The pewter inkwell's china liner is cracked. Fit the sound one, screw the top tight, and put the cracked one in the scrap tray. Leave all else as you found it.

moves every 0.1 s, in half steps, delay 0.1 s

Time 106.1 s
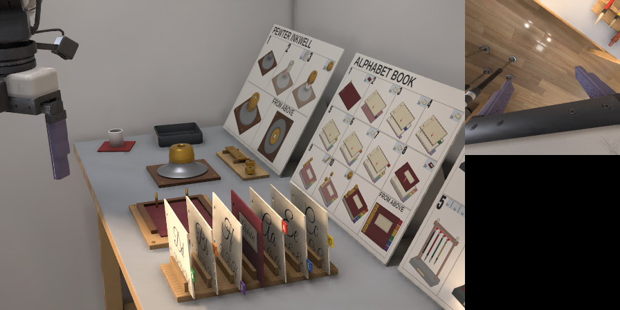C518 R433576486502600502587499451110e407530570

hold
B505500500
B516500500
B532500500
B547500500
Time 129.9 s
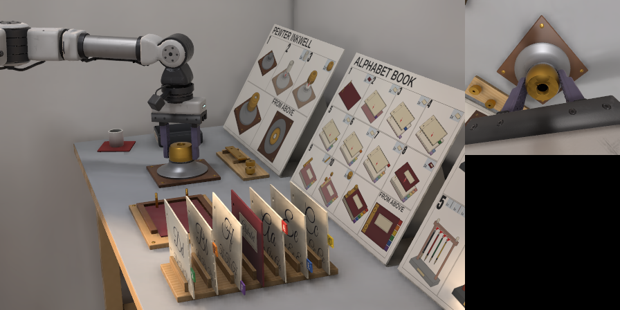C518 R469627655499600500400499506055e380563665

R500498500499384498500
R500498500499382498500
R500498500499382498500
R500498500501384498500
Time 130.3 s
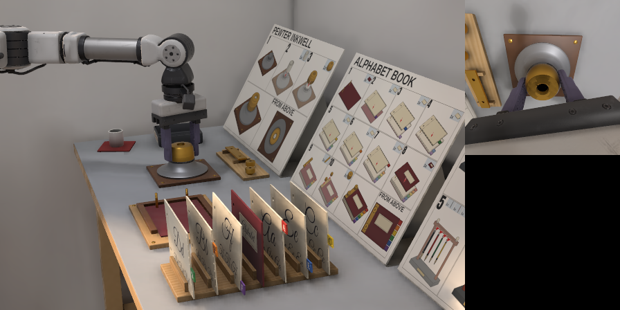C518 R469627655499600500435499424055e380565665

R500498500501384498500
R500498500501384498500
R500498500501384498500e494516500
R498498501501384498500
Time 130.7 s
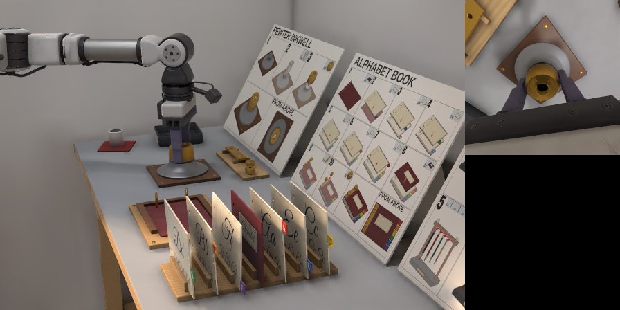C518 R469627655499600499501499400055e380567665

R498498501501384498500
R498498501502382499500
R498498501500382500500
R498500501500384500500
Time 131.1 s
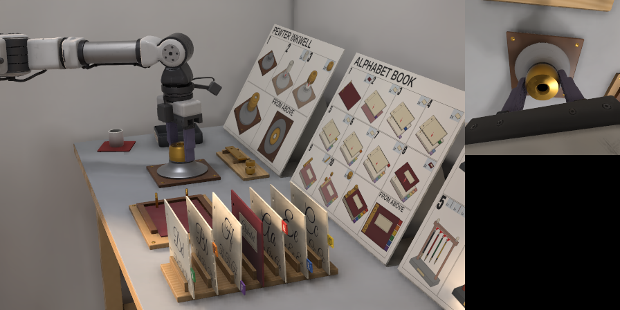C518 R469627655500600500574500433055e379569665

R498500501500384500500
R498500501500384500500
R498500499500384500500e499522496
R499500498500384500500
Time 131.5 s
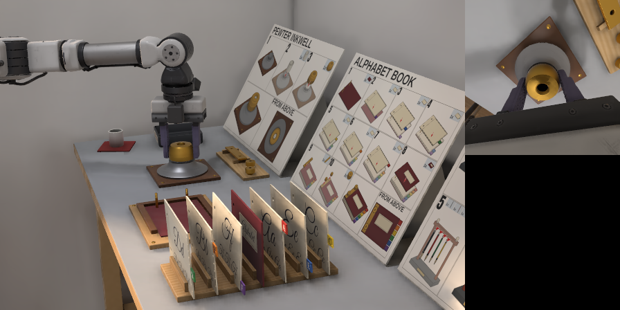C518 R469627655500600500600500508055e379572664

R499500498499382498500
R500500500499382498500
R498500501499384498500
R500500500499412498500
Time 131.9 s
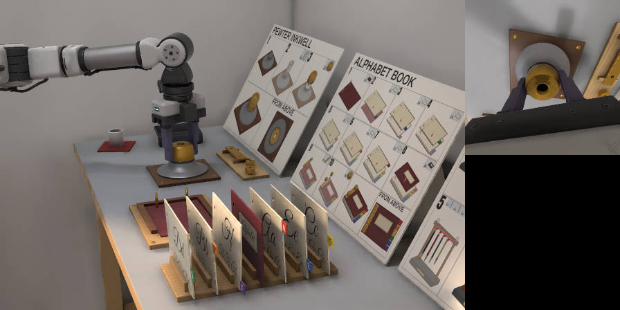C518 R468627655500600500555501583055e379576663

R500500500500456500500
hold
hold
R500500500502500499511
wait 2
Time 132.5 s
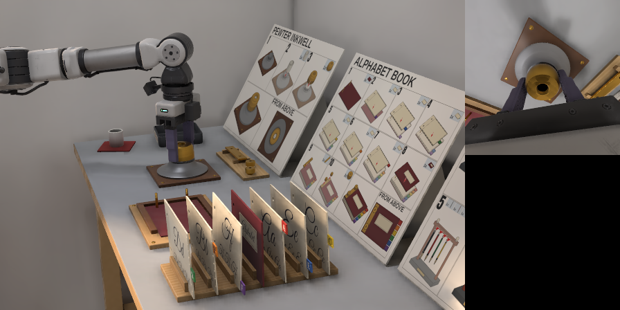C518 R468627655500600500546500589055e380576663

hold
hold
R500500500500528500500
R500500500500570500500
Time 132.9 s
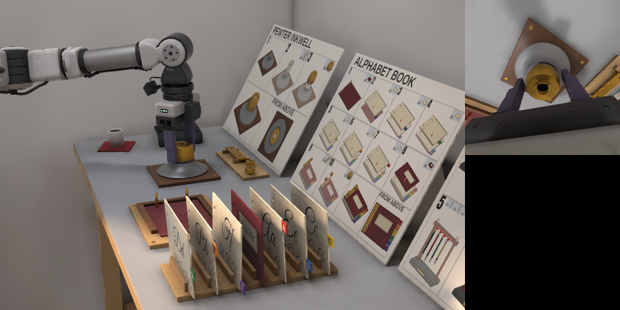C518 R469627655500600500547500588066e379576663

R500500500500600500500
R500498500500608500500
R500500500500610500500
R500500500500612500500e499492502
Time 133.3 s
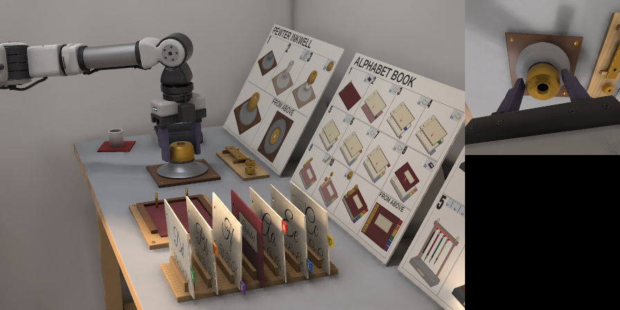C518 R468627655500600500592500539066e379572664

R500500500500612500500
R500500500501610502500
R500498500502610501500
R500500500500610500500
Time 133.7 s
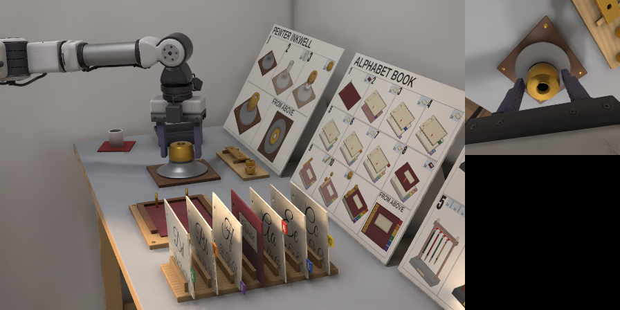C518 R468627655499600500593501463066e379570665

R500500500500612500500
R500500500500612500500
R500500500500610500500
R500500500500610500500e498498501
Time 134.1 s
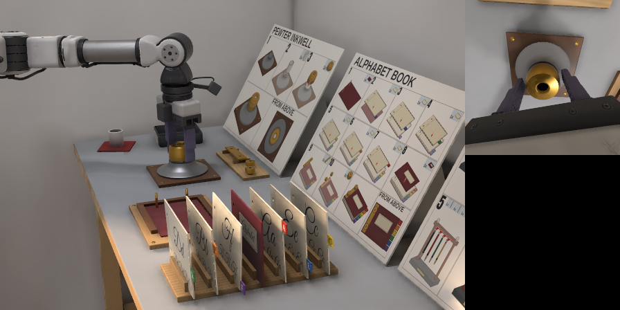C518 R468627655500600500539500408066e379567665

R500500500500610500500
R500500500501612502500
R500500500501612502500
R500500500500610500500
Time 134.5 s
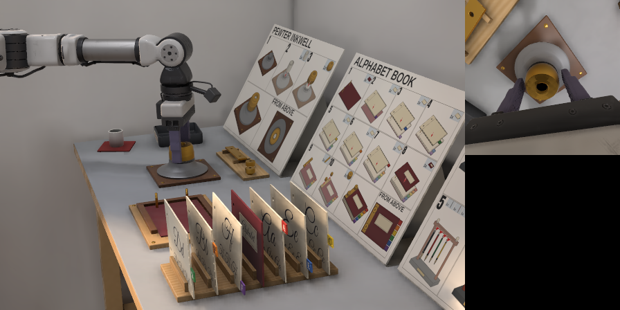C518 R468627655500600500463500407066e379566665

R500500500500610500500
R500500500500610500500
R502500499500612500500e500500500
R500500500500612500500
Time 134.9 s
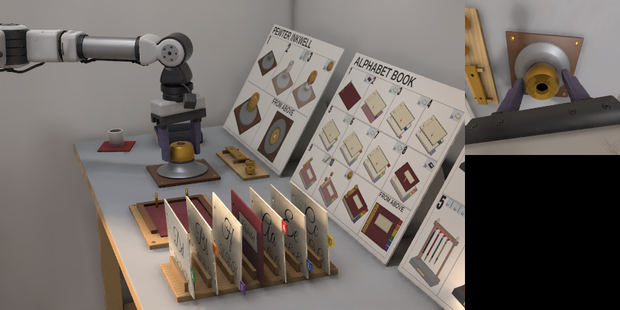C518 R469627655500600500405500469066e379564665

R500500500501610502500
R500498500502610501500
R500500500500612500500
R500500500500612500500
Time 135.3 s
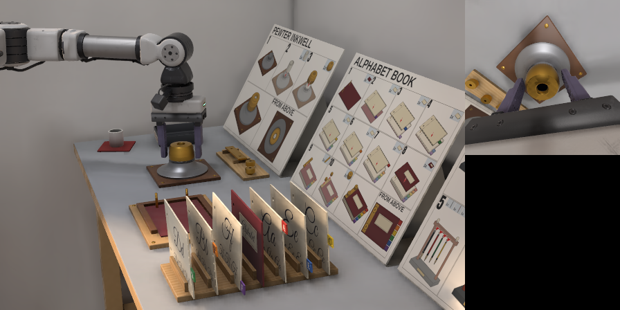C518 R468627654500600500411500545066e379562666

R500500500500584500500
R500500500500542500500
R500500500
hold
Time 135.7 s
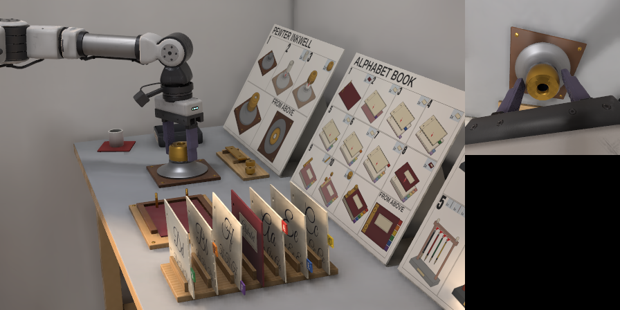C518 R468627655500600499434501575066e379562666

R500500500500498500478
hold
hold
hold
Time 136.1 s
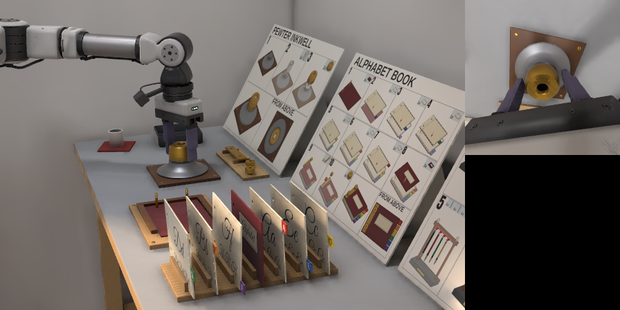C518 R468627655500600499433501574064e379562666

hold
hold
hold
R500500500500472500500
R500500500500430500500e502506499
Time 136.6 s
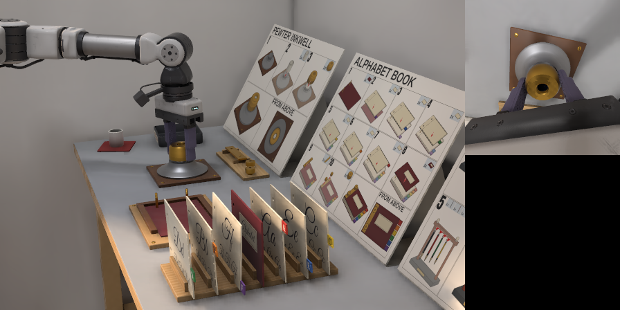C518 R468627655500600499432501574055e379562666

R500500500500398500500
R500500500500388500500
R500500500500386500500e498510499
R500500500500386500500
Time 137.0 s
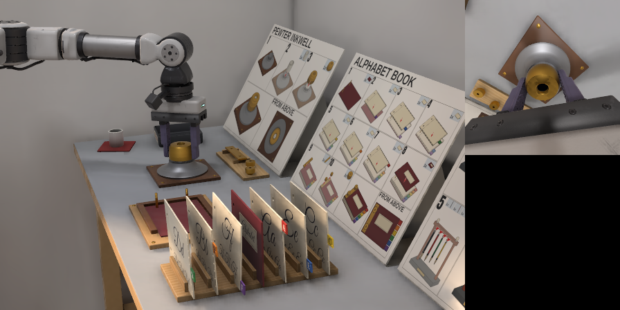C518 R469627655500600500401500513055e379563665

R500500500500384500500
R500500500499384498500
R500500500499386498500
R500500500499386498500
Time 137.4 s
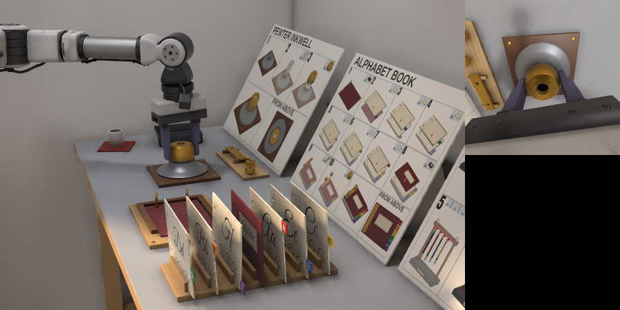C518 R469627655500600500429500430055e380565665

R500500500499386498500
R500500500499386498500e500512500
R500500500499386498500
R500500500499386498500
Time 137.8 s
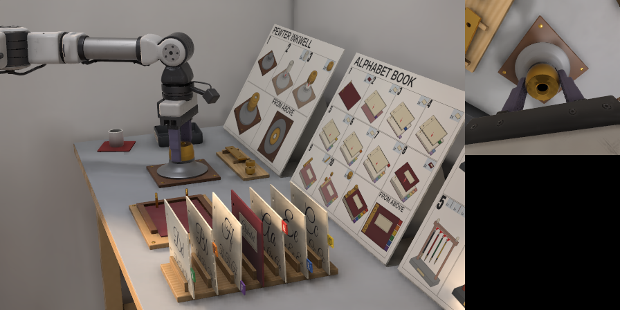C518 R469627655499600500491500400055e380566665

R500500500499386498500e498516499
R500500500499386498500
R500500500499386498500
R500498500499386498500
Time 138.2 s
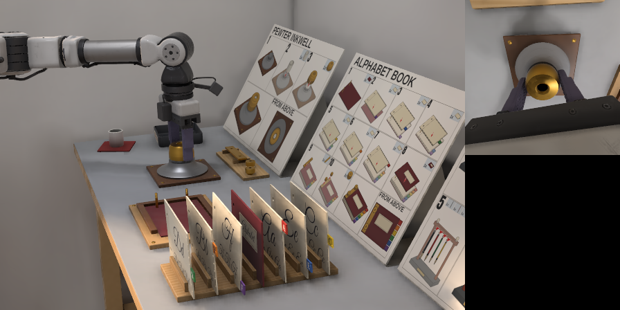C518 R469627655500600500565500424055e379569665

R500498500499384498500
R500496500499384498500
R500496500499386498500
R500494500499388498500e499514498
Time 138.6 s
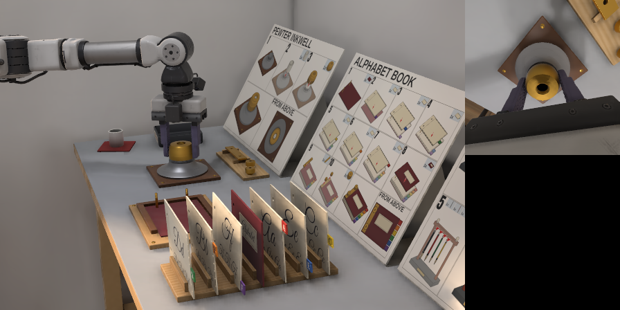C518 R469627655500600500600500505055e379571665

R498494501499414498500
R498498501500456500500
hold
hold
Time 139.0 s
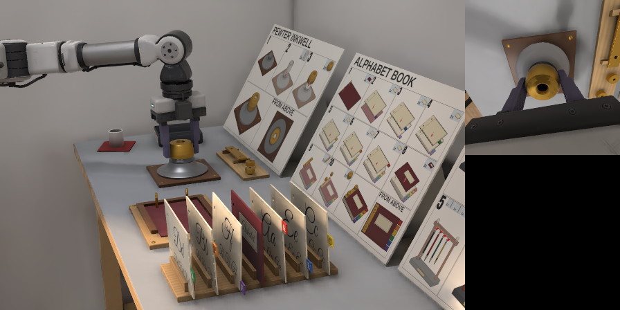C518 R468626655500600500591500542055e379572664

R500496500
R500480500
R499462502
R487454514500504500500
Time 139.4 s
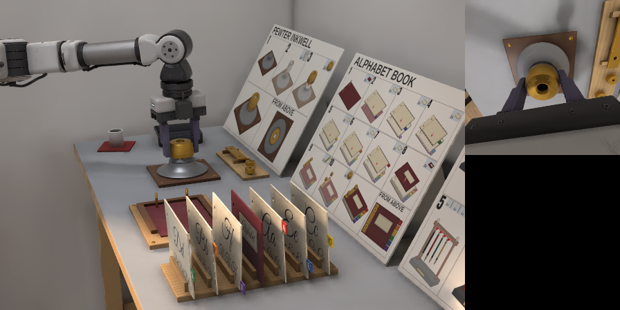C518 R468623655500600500591500542055e379570665

R476460525500510500500
R471476531500522500500
R471490531501532502500
R466500536501536502500
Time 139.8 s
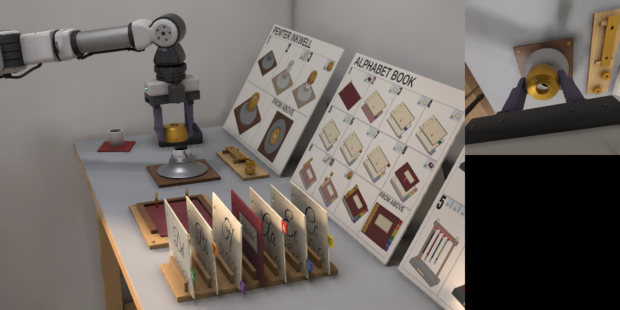C518 R463617660500600500596500529055e374567667

R462504542500536500500
R459506546500536500500
R459506546500538500500e456506506
R461508546500538500500e460504505
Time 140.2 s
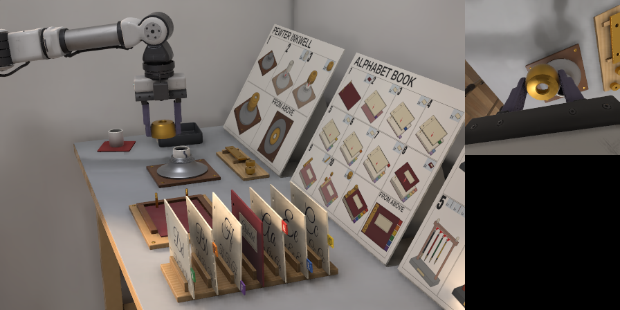C518 R456618668500600500600500507055e366567668

R462510542500538500500e464504504
R466512536501538502500e469502502
R471518531500536500500
R473536530500524500500
